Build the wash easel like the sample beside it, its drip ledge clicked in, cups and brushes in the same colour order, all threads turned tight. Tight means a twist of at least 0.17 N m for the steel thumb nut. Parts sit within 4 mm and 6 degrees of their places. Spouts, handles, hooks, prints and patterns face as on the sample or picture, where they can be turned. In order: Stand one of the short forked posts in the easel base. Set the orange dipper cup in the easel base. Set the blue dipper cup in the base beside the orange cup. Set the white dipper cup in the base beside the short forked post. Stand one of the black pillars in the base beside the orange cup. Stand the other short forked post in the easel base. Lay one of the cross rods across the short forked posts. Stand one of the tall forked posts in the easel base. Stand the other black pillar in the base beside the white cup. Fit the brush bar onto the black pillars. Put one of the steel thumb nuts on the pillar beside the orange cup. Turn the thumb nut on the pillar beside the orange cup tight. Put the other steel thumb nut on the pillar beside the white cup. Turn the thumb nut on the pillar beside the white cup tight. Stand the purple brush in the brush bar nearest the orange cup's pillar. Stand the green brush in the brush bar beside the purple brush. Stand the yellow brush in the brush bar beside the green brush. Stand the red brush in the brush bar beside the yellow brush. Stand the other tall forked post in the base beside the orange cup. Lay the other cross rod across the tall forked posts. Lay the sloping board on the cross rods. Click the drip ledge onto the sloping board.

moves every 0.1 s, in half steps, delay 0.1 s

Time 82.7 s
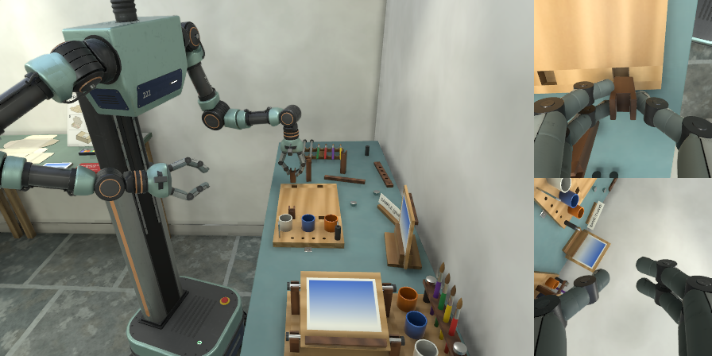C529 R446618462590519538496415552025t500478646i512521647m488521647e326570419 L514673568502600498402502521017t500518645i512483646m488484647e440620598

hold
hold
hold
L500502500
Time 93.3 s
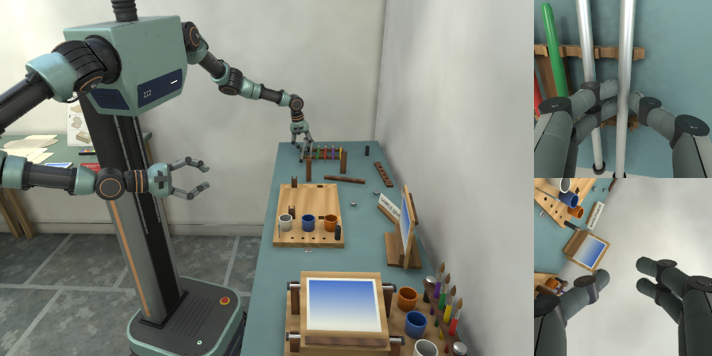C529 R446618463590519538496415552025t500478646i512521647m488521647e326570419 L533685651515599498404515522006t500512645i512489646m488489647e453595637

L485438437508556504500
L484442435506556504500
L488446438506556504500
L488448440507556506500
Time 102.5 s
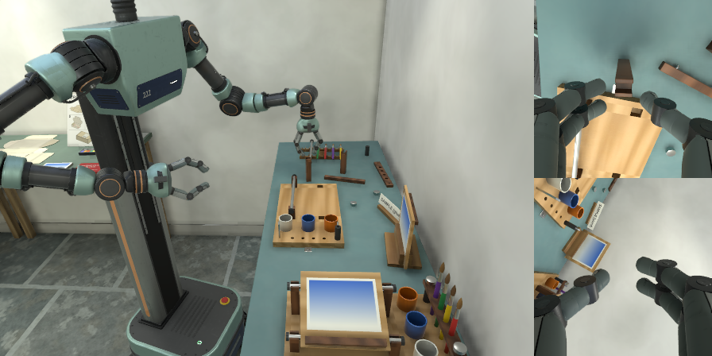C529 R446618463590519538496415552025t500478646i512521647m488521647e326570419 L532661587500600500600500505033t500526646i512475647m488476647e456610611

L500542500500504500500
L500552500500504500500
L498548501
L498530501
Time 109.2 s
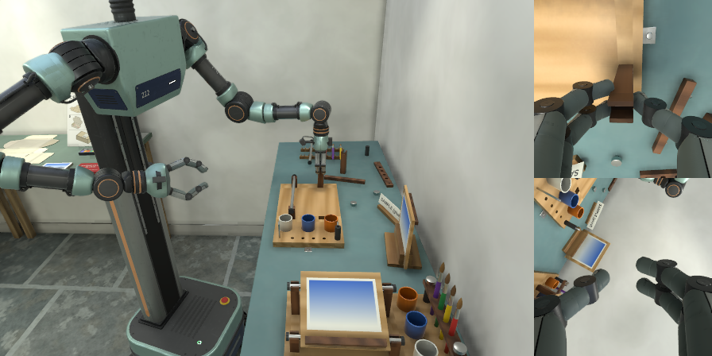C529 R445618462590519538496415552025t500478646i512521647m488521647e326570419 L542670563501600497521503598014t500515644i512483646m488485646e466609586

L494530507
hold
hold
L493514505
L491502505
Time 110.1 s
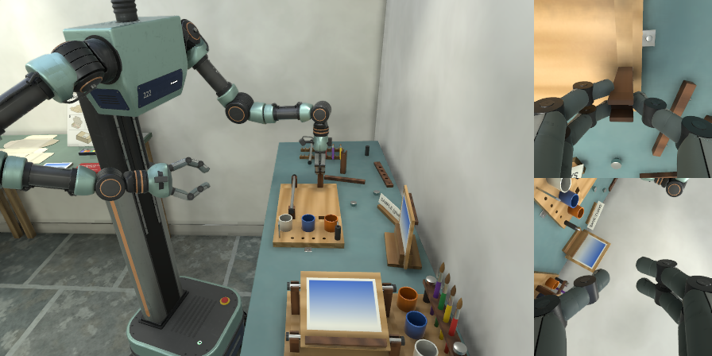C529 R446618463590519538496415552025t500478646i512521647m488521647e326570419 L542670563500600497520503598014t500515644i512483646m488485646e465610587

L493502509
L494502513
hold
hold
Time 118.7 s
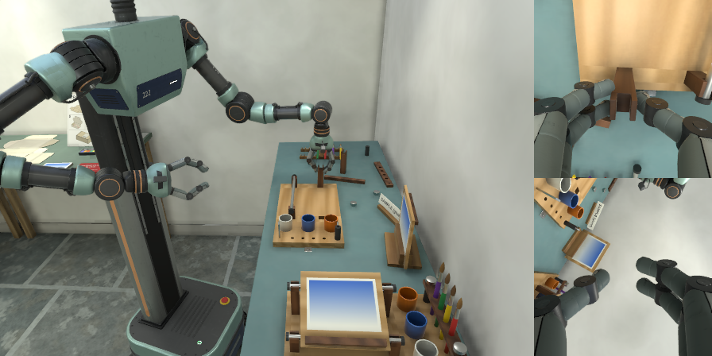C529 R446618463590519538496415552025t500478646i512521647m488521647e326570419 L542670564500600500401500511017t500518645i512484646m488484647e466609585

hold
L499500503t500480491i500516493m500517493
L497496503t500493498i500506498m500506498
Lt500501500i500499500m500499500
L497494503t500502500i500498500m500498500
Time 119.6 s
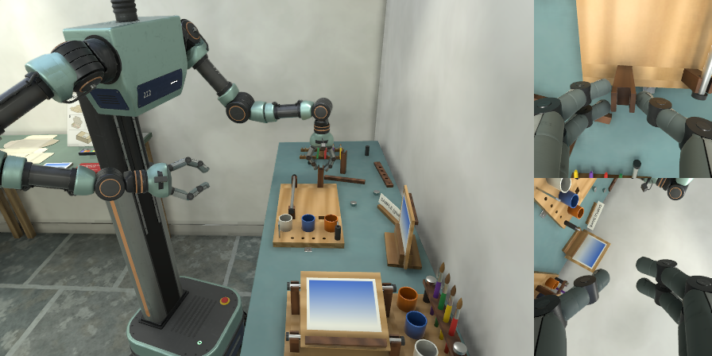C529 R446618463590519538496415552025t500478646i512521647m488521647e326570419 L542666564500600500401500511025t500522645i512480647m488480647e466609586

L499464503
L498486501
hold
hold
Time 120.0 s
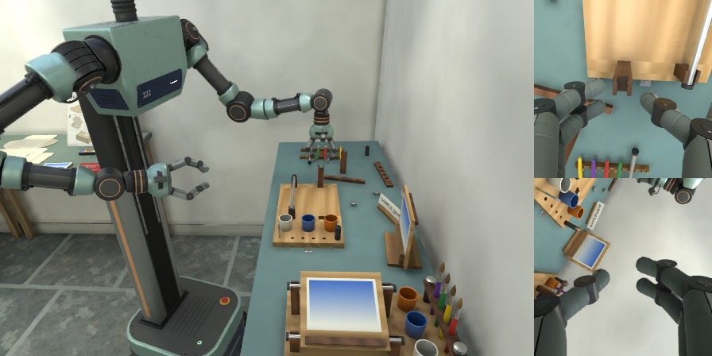C529 R446618463590519538496415552025t500478646i512521647m488521647e326570419 L542659564500600500401500511033t500525645i512475647m488475647e467609587

hold
hold
hold
L499500503
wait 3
L467492497497500497500t500502501i500499500m500499500
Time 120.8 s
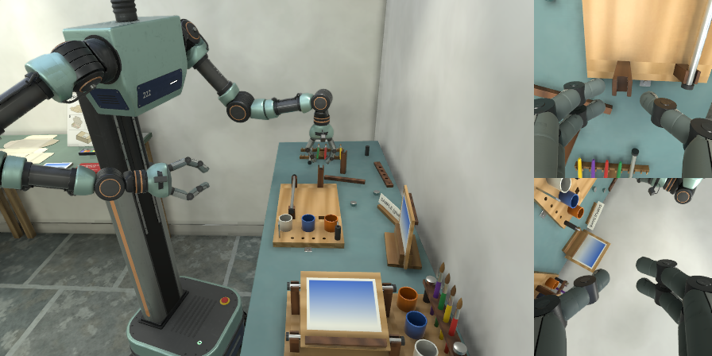C529 R446618463590519538496415552025t500478646i512521647m488521647e326570419 L542659564500600500401500511034t500525645i512475647m488475647e466609587

L434486490494502496500
L403482487492502495500t500502500
L391478483489502493500
L385480483489500493500
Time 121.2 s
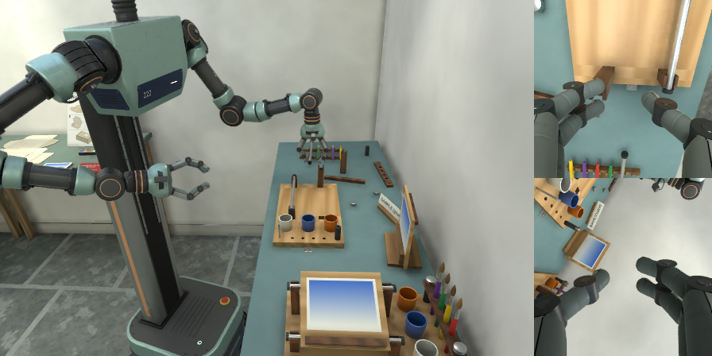C529 R446618463590519538496415552025t500478646i512521647m488521647e326570419 L531657562502600497401503512036t500527646i512474647m488474647e456614591

L384480481490498495500
L386478481488496496500
L386478481488494496500
L384478481488492496500
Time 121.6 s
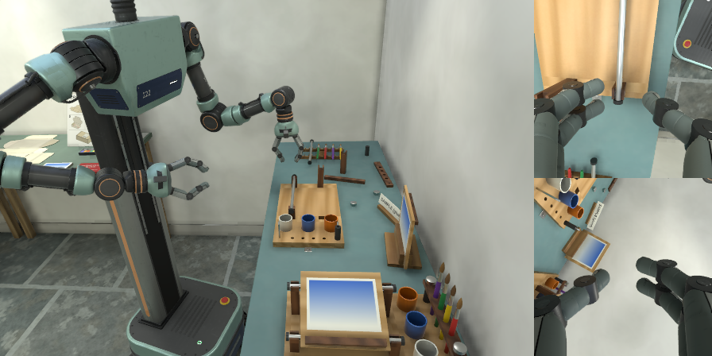C529 R446618463590519538496415552025t500478646i512521647m488521647e326570419 L508653558507599489401508511037t500528645i512474647m488474647e436621596

L387480484488492496500
L405482486490492495500
L426486489490492497500
L459492494
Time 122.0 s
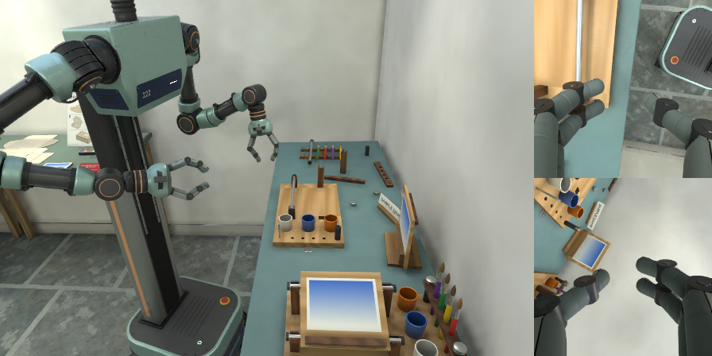C529 R446618463590519538496415552025t500478646i512521647m488521647e326570419 L486649554512598482401513504037t500528645i512474647m488474647e412622595

L485496499
L501500502501500502500
hold
L501500502
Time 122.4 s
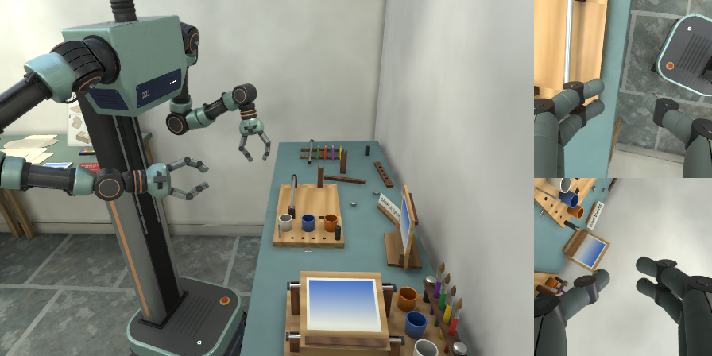C529 R446618463590519538496415552025t500478646i512521647m488521647e326570419 L480647553513597480401513502037t500528645i512474647m488474647e405621592

B503503504
B508509511
B514516519
B520523527
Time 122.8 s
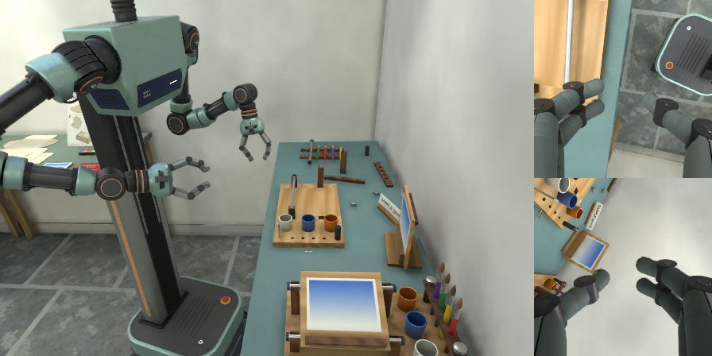C529 R447618464590519540495415552025t500478646i512521647m488521647e329570419 L481647554513597480401513501037t500528645i512474647m488474647e407621593

B525530534
B530536541
B534542548
B538546555
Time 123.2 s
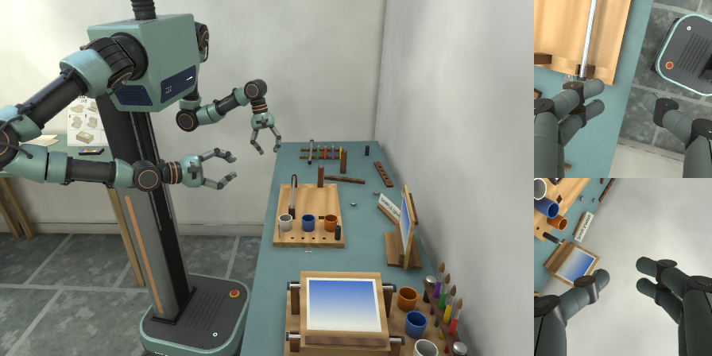C529 R467618478586519548491415551025t500478646i512521647m488521647e353570422 L493647571514597481401513492037t500528645i512474647m488474647e414621603

B540550558
B543554563
B545557566
B545557566
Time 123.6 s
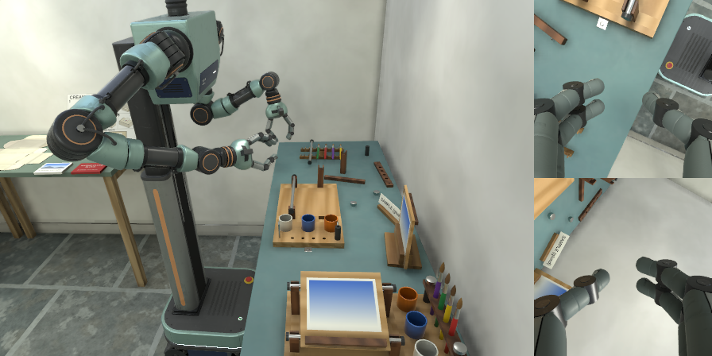C529 R498618505577519561482415549025t500478646i512521647m488521647e395570432 L508647601517597484404513475037t500528645i512474647m488474647e425621621

B546559568
B547560568
B545557565
B544555564
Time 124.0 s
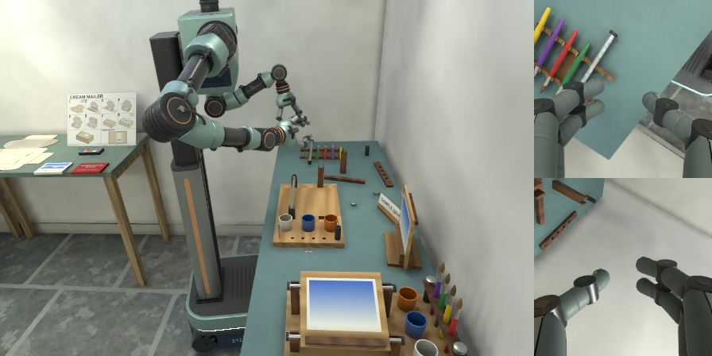C529 R528618545564519575474415545025t500478646i512521647m488521647e440570452 L519648641520597487410512458037t500528645i512474647m488474647e434621643

B541552561
B539549558
B536545552
B532539546
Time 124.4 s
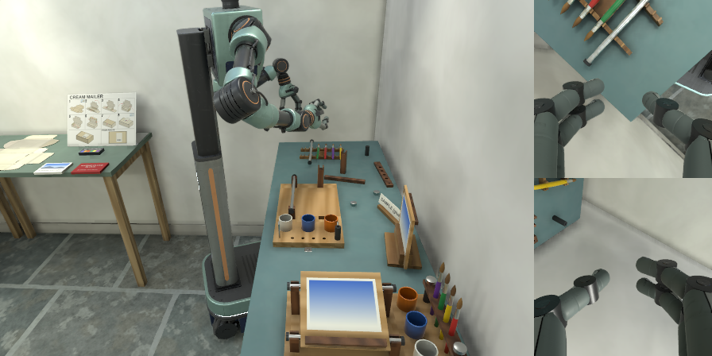C529 R546618580551519584467415540025t500478646i512521647m488521647e477570478 L523648673521597490418512444037t500528645i512474647m488474647e438621665

B528534540
B522526532
B517520524
B512513516
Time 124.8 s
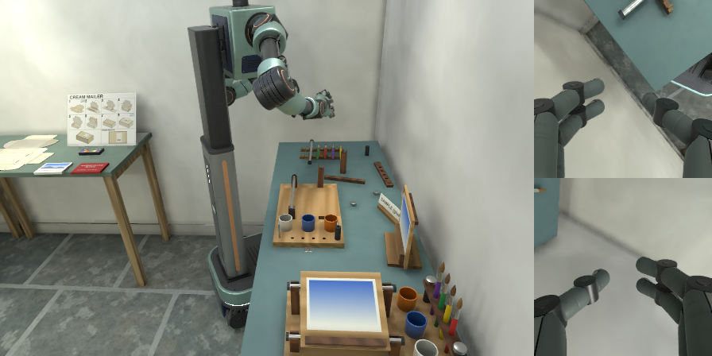C529 R558618614539520590462415536025t500478646i512521647m488521647e500570499 L521648703522597493427512433037t500528645i512474647m488474647e439621680

B506507508
hold
hold
hold
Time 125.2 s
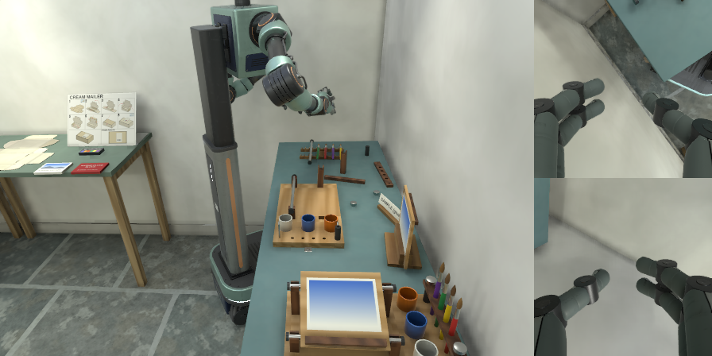C529 R559618621537519591461415534025t500478646i512521647m488521647e505570505 L520648709523597494429512431037t500528645i512474647m488474647e439621684

hold
hold
R505502494505506504500
R514506478508512510500
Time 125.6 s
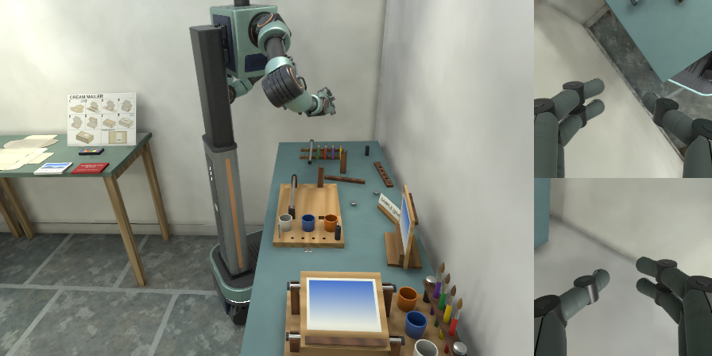C529 R559618620537519591461415534025t500478646i512521647m488521647e505570505 L520648708523597494429513431037t500528645i512474647m488474647e439621683

R526510461514520513500
R538512449514528513500
R547518440510536511500
R551520437506540511500
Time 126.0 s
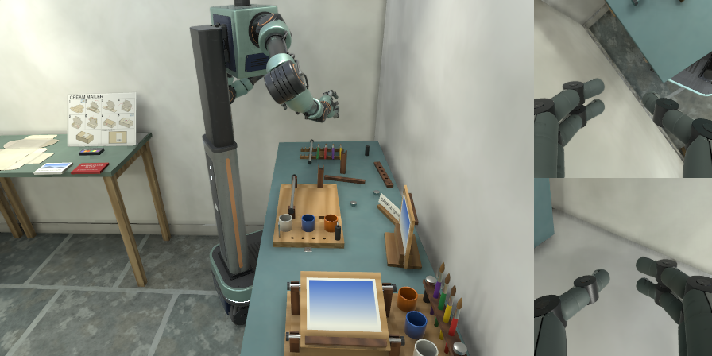C529 R565620613547515587472409531025t500478646i512521647m488521647e507567504 L520648709523597494429513431037t500528645i512474647m488474647e439621684

R551522436502544510500
R547522436500544509500
R541522435499542508500
R534522439496540509500
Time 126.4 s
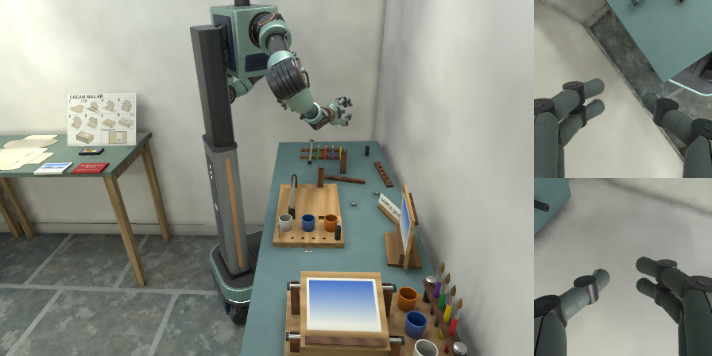C529 R575624601566517573486407534025t500478646i512521647m488521647e507565503 L520648709523597494429513431037t500528645i512474647m488474647e439621684

R529518445495540511500
R526514453497542512500
R526506461499544513500
R528500467502544514500
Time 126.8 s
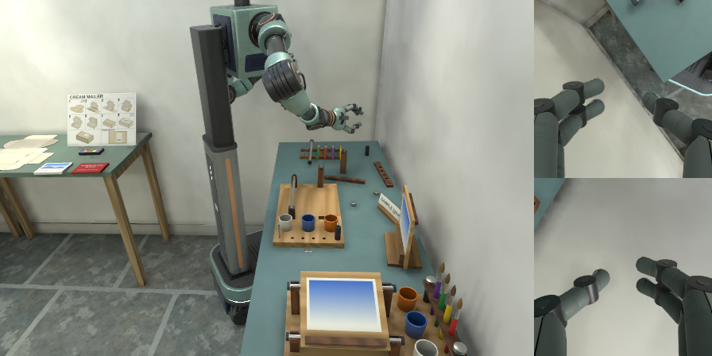C529 R583629587584525548505408538025t500478646i512521647m488521647e503567504 L520648708523597494429513431037t500528645i512474647m488474647e439621684

R534500469502542514500
R537508466501540516500
R538516465500540520500
R536524468500538524500
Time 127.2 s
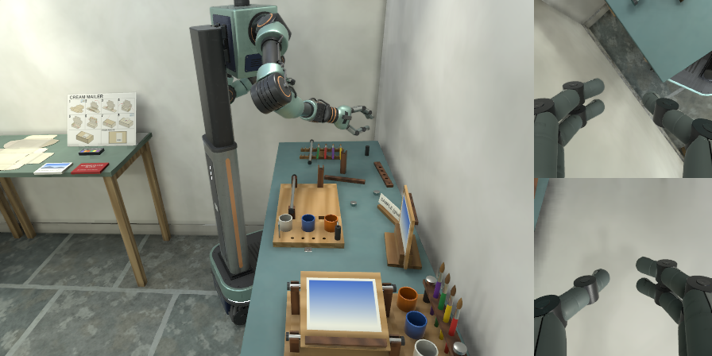C529 R589630580591532525523408533025t500478646i512521647m488521647e496577508 L520648709523597494429513431037t500528645i512474647m488474647e439621683

R532532477502534529500
R528538491505528533500
R523542506506522536500
R522544519507516538500
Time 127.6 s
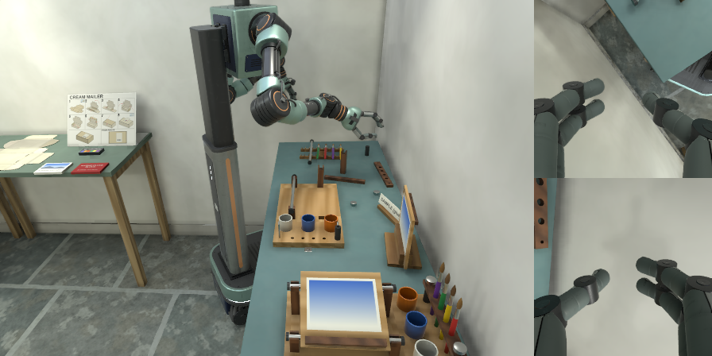C529 R597637574586551501549416522025t500478646i512521647m488521647e495590516 L520648709523597494429513431037t500528645i512474647m488474647e439621683

R523546530508510541500
R528548539508504541500
R535554549510502540500
R539558559510500540500
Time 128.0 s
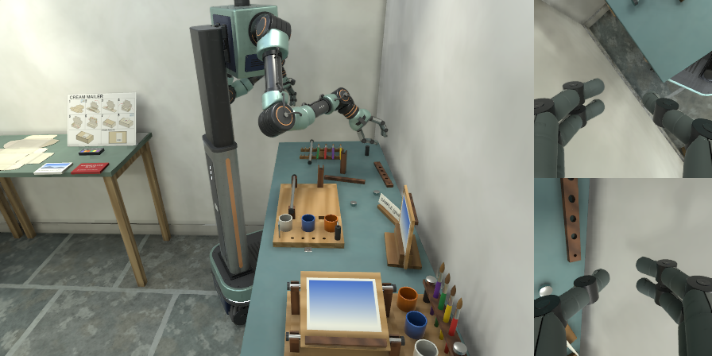C529 R602646578572570497569429514025t500478646i512521647m488521647e501606531 L520648709523597494429513431037t500528645i512474647m488474647e439621683

R540560571508500541500
R539558579504498539500
R531558591500496539500
R522552596496494538500
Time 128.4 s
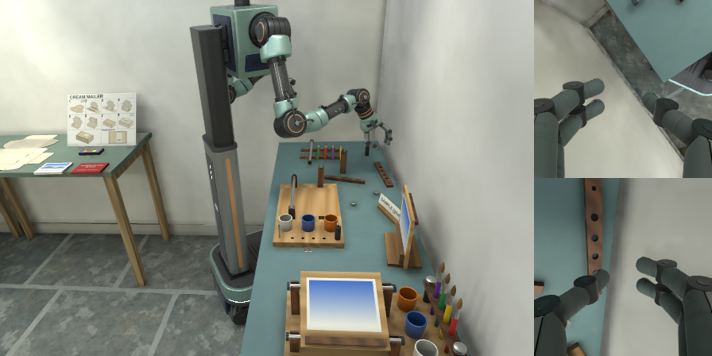C529 R609659591549587501587451510025t500478646i512521647m488521647e514618556 L520648709523597494429513431037t500528645i512474647m488474647e439621683

R511540606495490535500
R500528610496488533500
R490514614497484531500
R485504614496480527500
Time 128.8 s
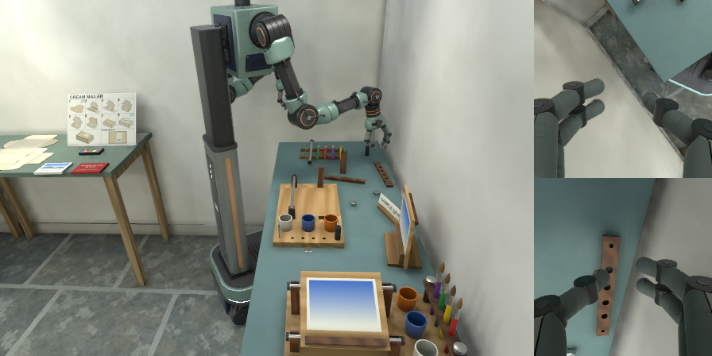C529 R613670614521598501596479517025t500478646i512521647m488521647e527619583 L520648709523597494429513431037t500528645i512474647m488474647e439621683

R480496612497476525500
R476496606496476523500
R482514569498484514500
R490534533499492506500
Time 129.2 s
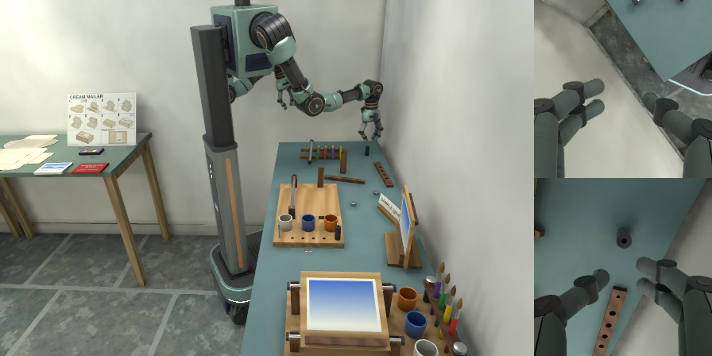C529 R609671637503600500595497532025t500478646i512521647m488521647e536612603 L520648709523597494429513431037t500528645i512474647m488474647e439621683

R496530505
R498512499
hold
hold
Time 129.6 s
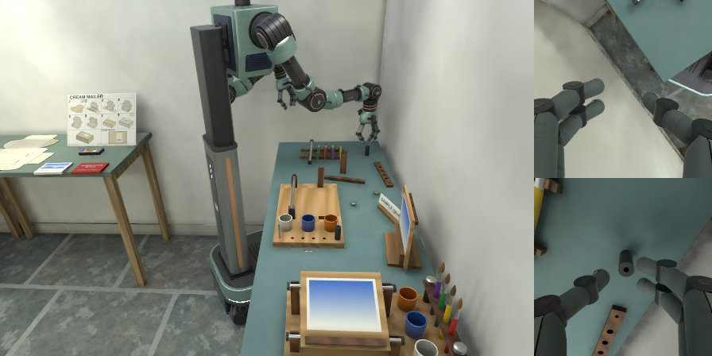C529 R608676642500600500593500536025t500478646i512521647m488521647e537610606 L520648709523597494429513431037t500528645i512474647m488474647e439621683

hold
R499498497
R500506496
R503522493
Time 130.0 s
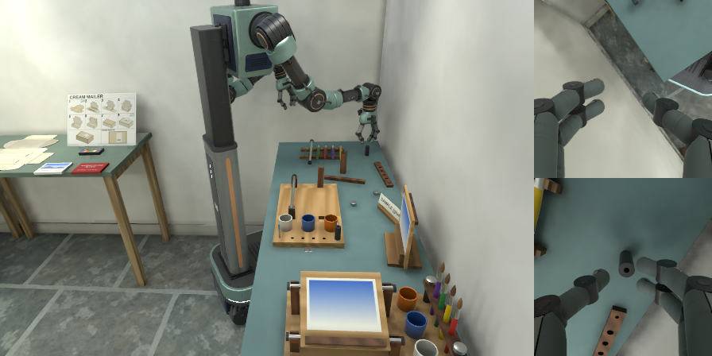C529 R608676642500600500594500535025t500478646i512521647m488521647e537610606 L520648709523597494429513431037t500528645i512474647m488474647e439621683

R505532494
R502536496
R498528499
R498514499
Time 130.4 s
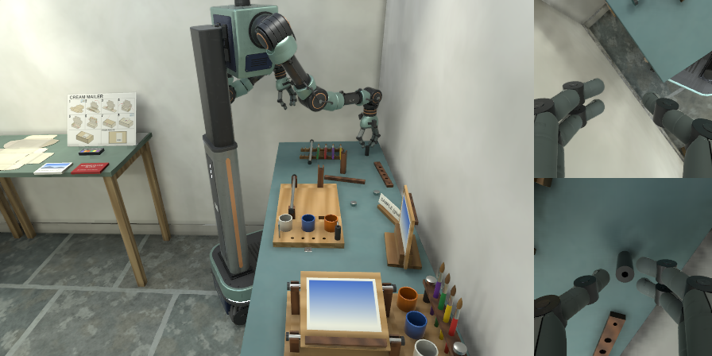C529 R609682641500600500594500535025t500478646i512521647m488521647e539609605 L520648709523597494429513431037t500528645i512474647m488474647e439621683

hold
hold
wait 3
R496498500
hold
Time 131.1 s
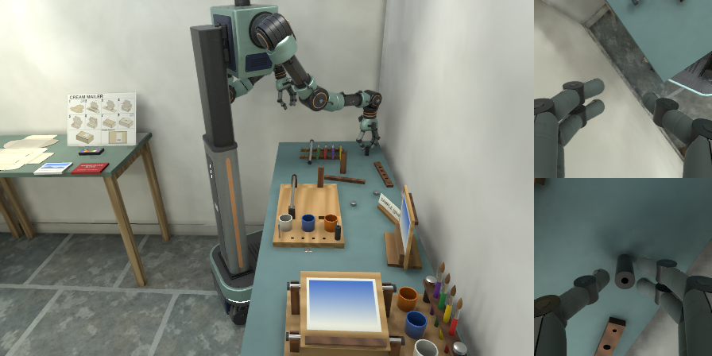C529 R609684641500600500594500535025t500478646i512521647m488521647e539609605 L520648709523597494429513431037t500528645i512474647m488474647e439621683

hold
hold
Rt500505500i500496500m500496500
Ri500495500m500495500
Rt500506500i500495500m500495500
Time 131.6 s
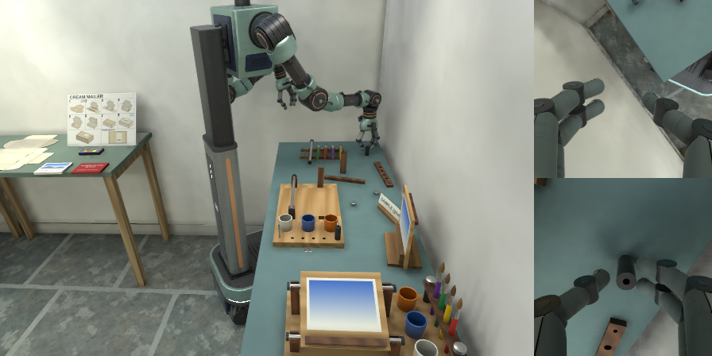C529 R608684641500600500594500535025t500478646i512521647m488521647e539609605 L520648709523597494429513431037t500528645i512474647m488474647e439621683

Rt500505500i500495500m500495500
Rt500505500i500495500m500495500
Rt500505500i500495500m500495500
Rt500501500i500495500m500499500
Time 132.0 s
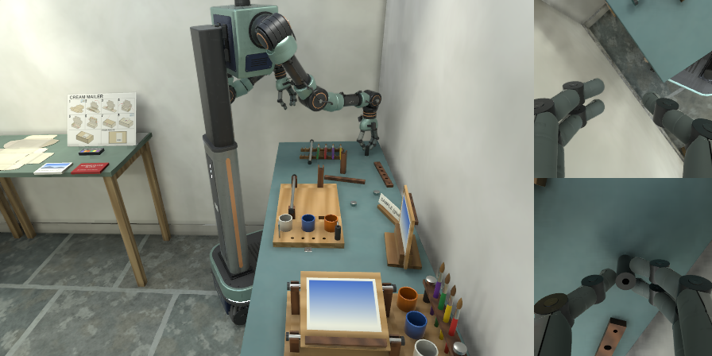C529 R608684641500600500594500535012t500486646i512514647m488515647e539609605 L520648709523597494429513431037t500528645i512474647m488474647e439621683

R498498499t500504498i500497499m500497499
Rt500510496i500494497m500493497
Rt500516493i500490495m500489495
Rt500516493i500489495m500488495
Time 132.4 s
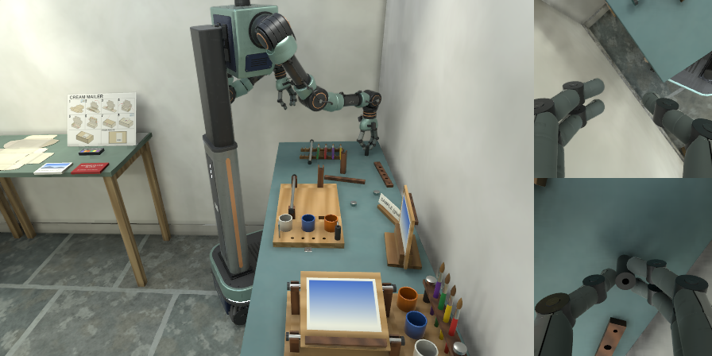C529 R608684641500600500594500535009t500487646i512512647m488514647e539609605 L520648709523597494429513431037t500528645i512474647m488474647e439621683

Ri500489495m500488495
hold
hold
R490478493
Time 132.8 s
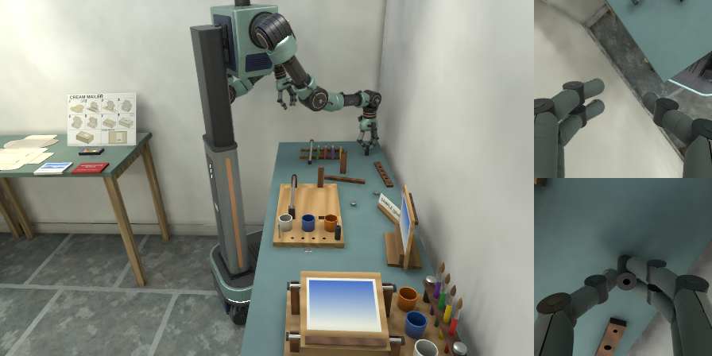C529 R608684641500600500594500535007t500488645i512512646m488513646e539609605 L520648709523597494429513431037t500528645i512474647m488474647e439621683

R478460486501502498500
R456452471502502496500
R438454458502502496500
R425454448502502495500
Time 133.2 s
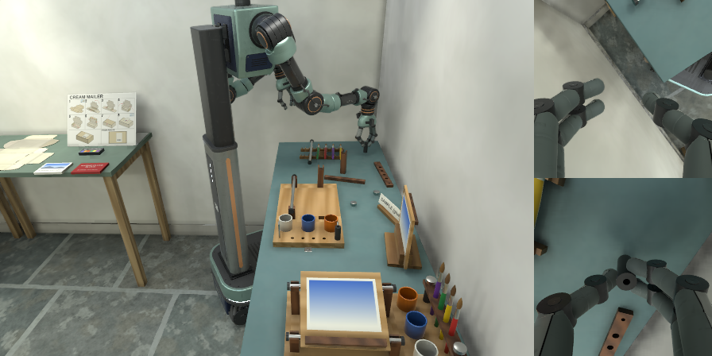C529 R604678638501600501594499535007t500488645i512512646m488513646e532613603 L520648709523597494429512431037t500528645i512474647m488474647e439621683

R420454444502502495500
R416454442501500494500
R418454443500500496500
R417454445502500496500
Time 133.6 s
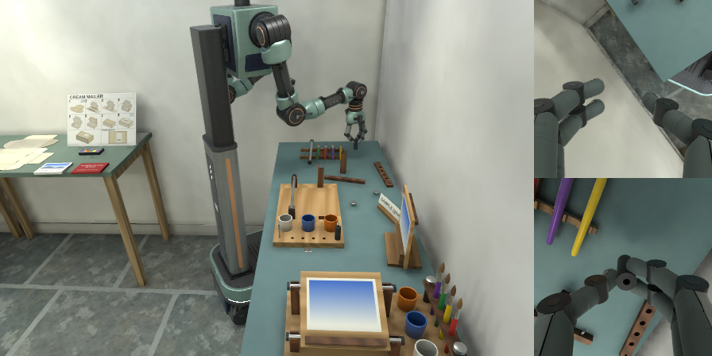C529 R589669627506600502594494534007t500488645i512512646m488513646e513621595 L520648709523597494429513431037t500528645i512474647m488474647e439621683

R417452445502500495500
R418452443501500494500
R420454444501498494500
R430460451
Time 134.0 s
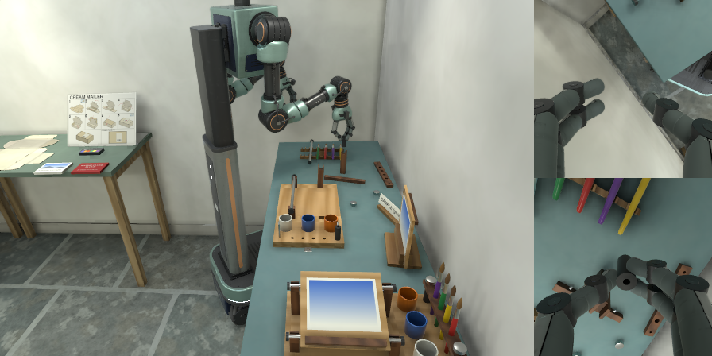C529 R572659616510599504594489534007t500488645i512512646m488513646e495622587 L520648709523597494429513431037t500528645i512474647m488474647e439621684

R443468461502498496500
R468482479
hold
hold
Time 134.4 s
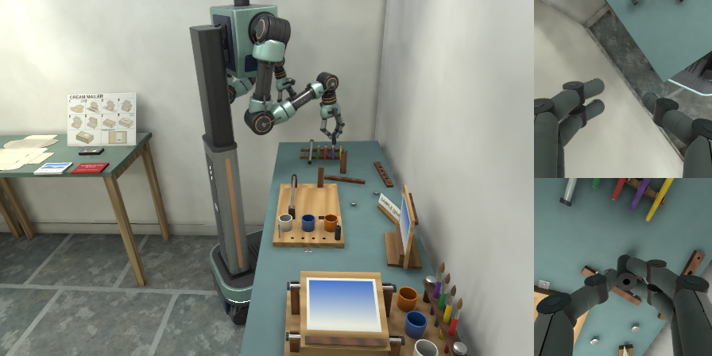C529 R561652608513599505593486535007t500488645i512512646m488513646e483621579 L520648709523597494429513431037t500528645i512474647m488474647e439621684

hold
hold
hold
B499498498
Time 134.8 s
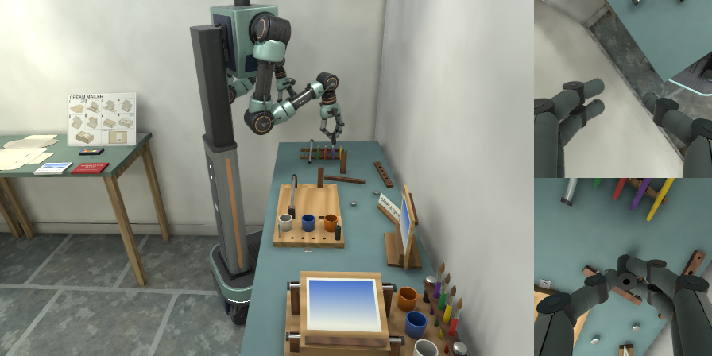C529 R561653608513599505593486535007t500488645i512512646m488513646e483621579 L520648709523597494429513431037t500528645i512474647m488474647e439621684

B499494491
B498487479
B497480466
B495473456
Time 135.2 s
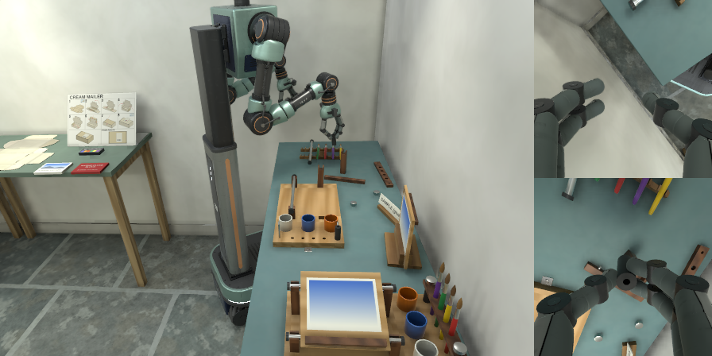C529 R560652604513599504594486532007t500488645i512512646m488513646e482621577 L522648706523597493427512433037t500528645i512474647m488474647e441621682

B493467445
B492461436
B491457428
B491454422
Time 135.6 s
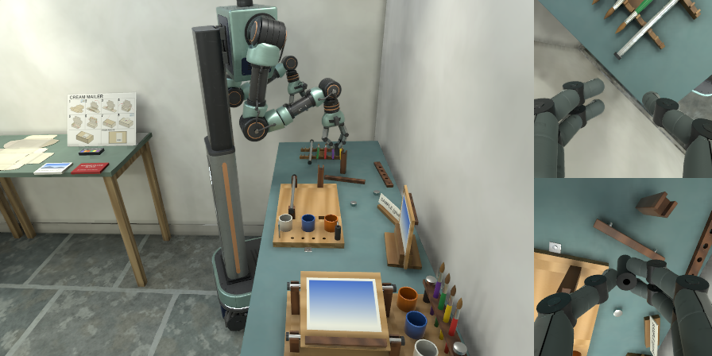C529 R559653581513599503597487521007t500488645i512512646m488513646e477621561 L534648687522597491419512443037t500528645i512474647m488474647e451621671

B490452420
B489450417
B489451417
B488453420
